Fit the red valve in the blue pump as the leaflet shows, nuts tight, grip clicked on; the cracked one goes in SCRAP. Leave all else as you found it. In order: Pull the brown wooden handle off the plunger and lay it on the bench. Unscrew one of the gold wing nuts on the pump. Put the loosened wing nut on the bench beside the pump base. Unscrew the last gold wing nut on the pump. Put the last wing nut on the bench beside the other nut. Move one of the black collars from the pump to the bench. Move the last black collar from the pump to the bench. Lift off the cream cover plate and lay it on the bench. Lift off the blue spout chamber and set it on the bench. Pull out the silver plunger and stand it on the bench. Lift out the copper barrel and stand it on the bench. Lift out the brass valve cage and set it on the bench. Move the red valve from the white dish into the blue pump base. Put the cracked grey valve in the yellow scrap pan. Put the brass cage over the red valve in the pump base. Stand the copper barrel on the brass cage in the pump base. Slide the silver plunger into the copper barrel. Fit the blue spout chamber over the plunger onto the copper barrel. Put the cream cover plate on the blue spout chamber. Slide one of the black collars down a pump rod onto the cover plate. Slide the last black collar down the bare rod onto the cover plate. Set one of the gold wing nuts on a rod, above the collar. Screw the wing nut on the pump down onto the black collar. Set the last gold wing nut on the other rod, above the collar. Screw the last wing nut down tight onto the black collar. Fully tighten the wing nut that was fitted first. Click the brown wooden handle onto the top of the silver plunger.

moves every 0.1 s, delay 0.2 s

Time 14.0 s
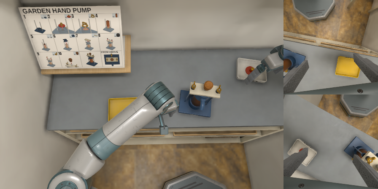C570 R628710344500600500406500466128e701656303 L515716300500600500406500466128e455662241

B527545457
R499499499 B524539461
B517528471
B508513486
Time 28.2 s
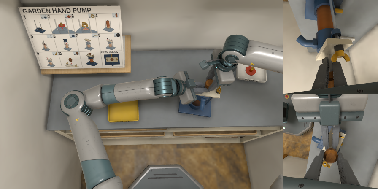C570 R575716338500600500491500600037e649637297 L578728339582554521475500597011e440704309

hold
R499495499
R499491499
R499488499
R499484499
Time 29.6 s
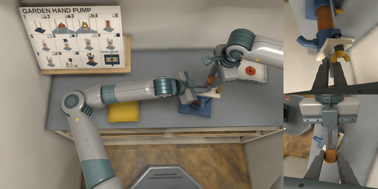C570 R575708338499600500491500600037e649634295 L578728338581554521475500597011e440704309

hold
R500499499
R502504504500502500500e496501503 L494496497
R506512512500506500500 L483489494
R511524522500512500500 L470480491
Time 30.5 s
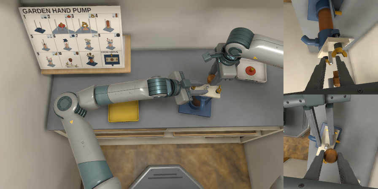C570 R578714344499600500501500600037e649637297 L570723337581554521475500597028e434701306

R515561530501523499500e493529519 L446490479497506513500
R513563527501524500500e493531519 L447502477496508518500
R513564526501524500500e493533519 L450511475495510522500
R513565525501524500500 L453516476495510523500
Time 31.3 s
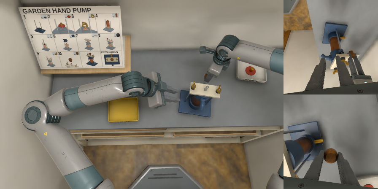C570 R587753363500600499550501587037e645656309 L539720325564576509486499599028e416685294

R509552516501517500500 L452517478499510525500
R506540510501511500500 L452517479499510525500
R503527505501506500500 L451516480500510525500
R501516502 L452516480500510525500
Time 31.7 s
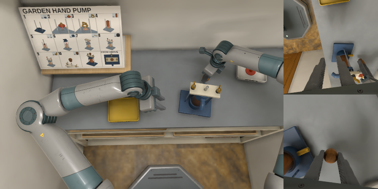C570 R590772370500600499569501573037e644670313 L524726318543590502497499600031e415680292

L452516480501510525500e503485500
L457514482502509523500
L463511485502508519500
L474507490501505514500
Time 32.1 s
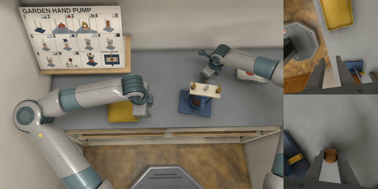C570 R591780372500600500573500569037e643675315 L509731312519598499508499600031e415676292

L485504494
hold
L498500498500501502500
hold
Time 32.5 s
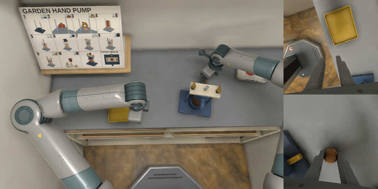C570 R591780372500600500573500569037e643675315 L499734308501600500515500599031e415673291

hold
hold
R500499499500500500524
hold
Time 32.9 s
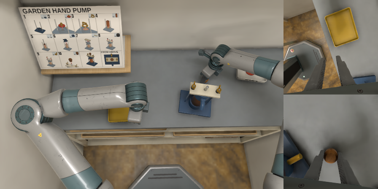C570 R591780372500600500573500569037e643675315 L498735308500600500516500599031e416672292

R500497499
R500493499
R500483498
R501473498500501500497
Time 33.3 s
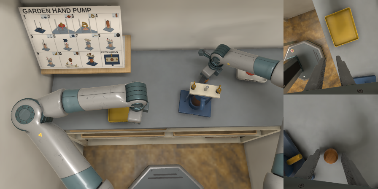C570 R591780372500600500573500569061e643675315 L498735308500600500516500599031e416672292

R500462494500505500500
R500455488500510500496
R500450481500515500500
R499447477500519500496e509464486
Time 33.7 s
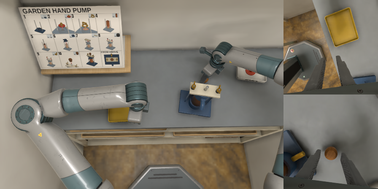C570 R591773372500600500574500568058e644671314 L498735308500600500516500599031e416672292

R499447474500522500500e508461484
R499447473500523500496
R499447473499524500500
R499447473499524500496
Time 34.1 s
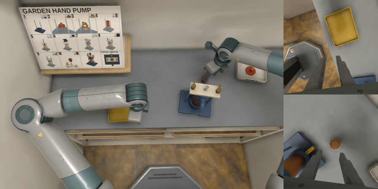C570 R590757366500600500585500553050e648660309 L498734308500600500516500599031e416672292

R499447472499524500500
R499447472499523500496
R498449469499523500500e504465477
R498451466499523500497
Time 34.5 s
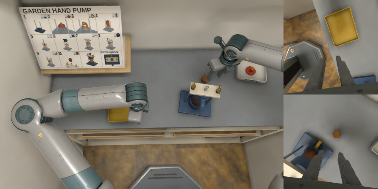C570 R590741358500600501596500529042e651648302 L498735308500600500516500599031e416672292

R498457461499523500500
R498464459500523500500
R498475461500520500500e509482481
R499485467499516500500e511494488
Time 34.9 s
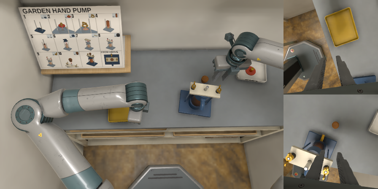C570 R590725347500600500600500504035e653636294 L498735308500600500516500599031e416673292

R499492477e508502496
R500497487499505500497e505504500
hold
hold
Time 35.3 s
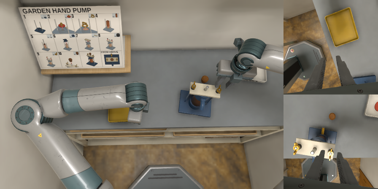C570 R589719337500600500599500485035e657632288 L498734308500600500516500599031e416673292

hold
R500499499
hold
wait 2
R499511499
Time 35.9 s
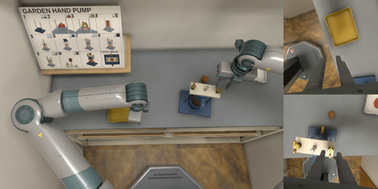C570 R589719336500600500599500483032e657632288 L498735308500600500516500599031e416672292

R499521499
R499526499
R500523499
R500514499
hold
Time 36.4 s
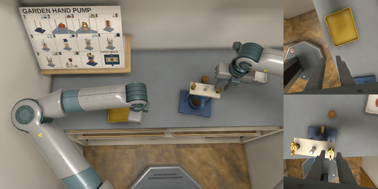C570 R589724336500600500599500483032e657634290 L498734308500600500516500599031e416672292

R500502498
hold
hold
R500499499500500500476
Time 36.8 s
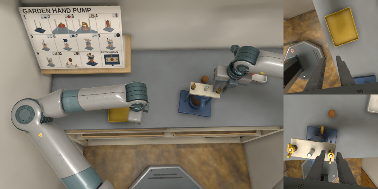C570 R589727336500600500599500483032e657636291 L498734308500600500516500599031e416672292

hold
hold
hold
R500499499500497500500
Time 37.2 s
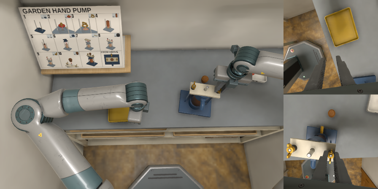C570 R589728336500600500599500483017e657636291 L498735308500600500516500599031e416672292

R500499499500482500500
R500499499500465500500
R500499499500452500500e505514506
R500499499501446500500
R499499499500444500500
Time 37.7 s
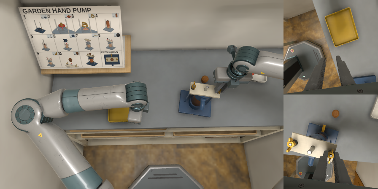C570 R589728336500600500600500504017e658637292 L498734308500600500516500599031e416672292

R499499499500442500500
R499499499500441501500e506517507
R499499499500444501500
R499499499500460501500
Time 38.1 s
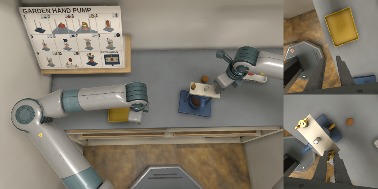C570 R589727336501600500580499560016e660642293 L498734308500600500516500599031e416672292

R499499499500477501500
hold
hold
hold
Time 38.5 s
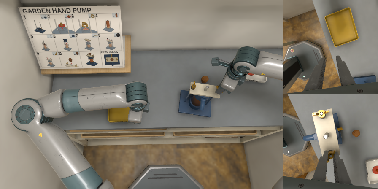C570 R589727336500600500548500588016e662645294 L498734308500600500516500599031e416672292

hold
R499499498500500500528
hold
hold
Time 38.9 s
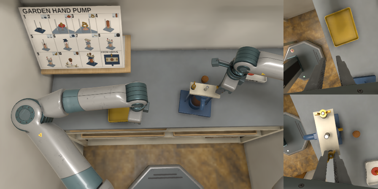C570 R589727336500600500547500589017e662646294 L498734308500600500516500599031e416672292

hold
R501499499
R505494500
R511490501500501500500
R524490501500506500500
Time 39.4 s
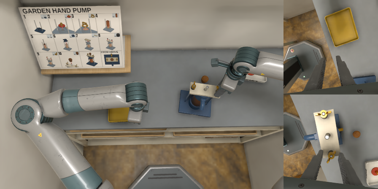C570 R589727336500600500546500589044e662645294 L498735308500600500516500599031e416672292

R535493501500511500500
R532497511500516500500
R520498523500518500500e500502501
R499499533500519500500e481498514
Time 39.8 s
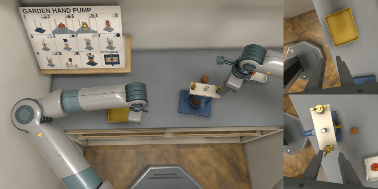C570 R594725336500600500551500586044e666646291 L498735308500600500516500599031e416672292

R480499533500519500500
R467499519500519500500
R465499501501518499500
R475499478501518499500
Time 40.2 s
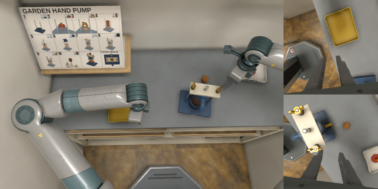C570 R597725344499600499567501574044e664646293 L499734308500600500516500599031e416672292

R491498461501518500500
R511498455501519501500e521490478
R528499459500519501500e531494472
R537499476499519500500
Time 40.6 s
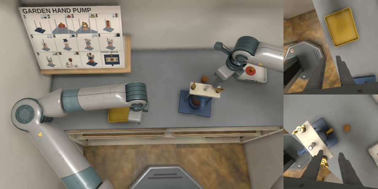C570 R588725342501600500580499560044e658642295 L498735308500600500516500599031e416672292

R536499496499519500500
R525499518499518500500
R510499533499518500500
R492499536500518500500
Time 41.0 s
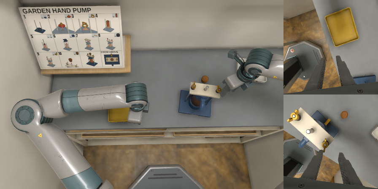C570 R598725332500600500591500542044e668641287 L498734308500600500516500599031e416672292

R477499529500518499500
R469499508501519499500
R468498485501519499500e477485507
R479498464501519500500e492482493
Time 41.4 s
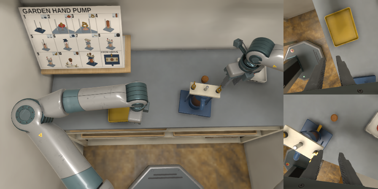C570 R598725343500600499597501523044e664642290 L499735308500600500516500599031e416672292

R492498452501518500500e506483483
R511499454500518501500e519489477
R524499465500518501500
R531499489499519501500e525505484
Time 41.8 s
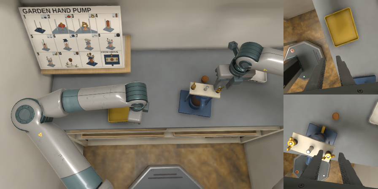C570 R590724336501600500600499502044e659636290 L498735308500600500516500599031e416672292

R532499511499519500500e520517496
R521499529499519500500e506518509
R507500537499518499500
R488499531500518499500
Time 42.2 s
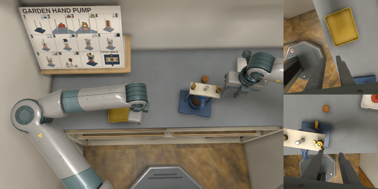C570 R598724329500600500598501482044e667636283 L498734308500600500516500599031e416672292

R473499516500518499500
R464498493501519500500
R464498473501519500500
R476498459501519500500
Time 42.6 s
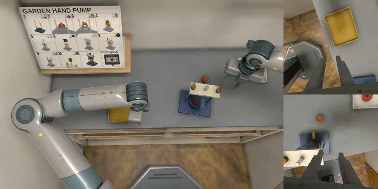C570 R598724339500600499593500462044e663638289 L499735308500600500516500599031e416672292

R491499454500518500500e502484485
R511499464500518501500e516494482
R527499480499518501500e528509484
R535499502499519501500e529517490
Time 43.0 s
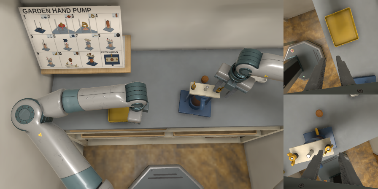C570 R589724330500600501583500444044e659633288 L498735308500600500516500599031e416672292

R533499521499519500500e519517498
R519499532500519499500
R499499533500518499500
R476499522500518499500
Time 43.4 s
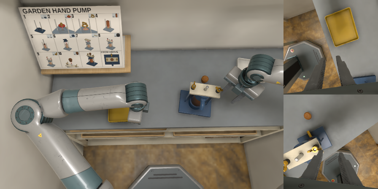C570 R597724327499600500570500428044e667636283 L498734308500600500516500599031e416672292

R460499507501518500500
R457499487501519500500
R464499473501518500500
R477498474500513500500
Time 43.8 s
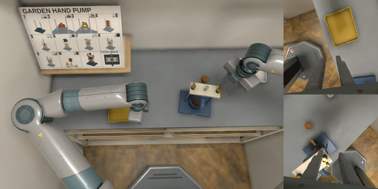C570 R594724336500600499554499416044e661635288 L499735308500600500516500599031e416672292

R489499482
hold
hold
hold
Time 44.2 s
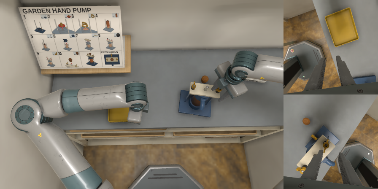C570 R585724329500600500540500408044e655630288 L498734308500600500516500599031e416672292

hold
R505498506
R509499514e501504502
R513500520
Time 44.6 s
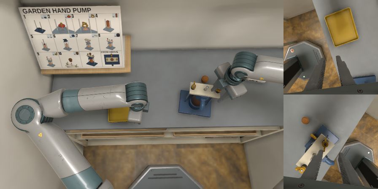C570 R584724328500600500539500408044e655630288 L498735308500600500516500599031e416672292

R513503520501501500500
R509506514
R505507507
R502505502
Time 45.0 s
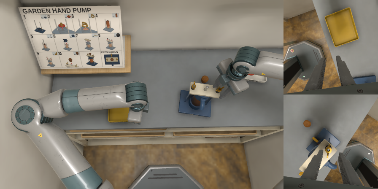C570 R587724333500600499539499408044e656632289 L498735308500600500516500599031e416673292

hold
hold
R500500499
R500500499500500500463
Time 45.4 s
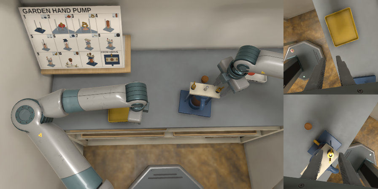C570 R589726336500600500539500408044e656633290 L498734308500600500516500599031e416673292

hold
hold
hold
R500499499500490500500
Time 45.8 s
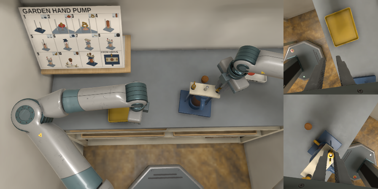C570 R589726336500600500539500408017e656633290 L498734308500600500516500599031e416673292

R500499499500472500500
R500499499500455500500
R500499499500445500500
R500499499500441500500e508518508
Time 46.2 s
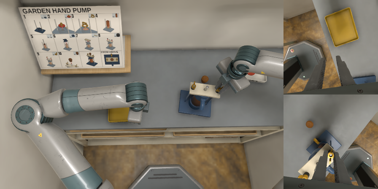C570 R589726336500600500552500415017e656634290 L498735308500600500516500599031e416673292

R500499499500439500500
R500499499500439500500
R500499499500439500500
R500499499500439500500e505517507
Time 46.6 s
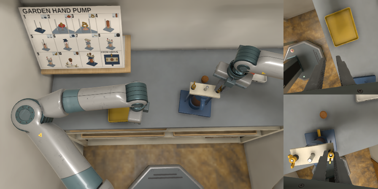C570 R589726336500600500593500463017e659640292 L498734308500600500516500599031e416672292

R500500499500439500500
R500499499500449500500
R499497499500466500500
hold
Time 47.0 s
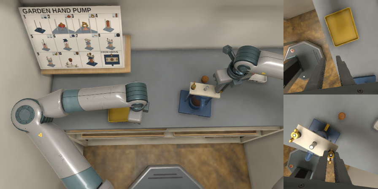C570 R589726336500600500596500529017e662645294 L498734308500600500516500599031e416672292

R499497499
hold
hold
hold
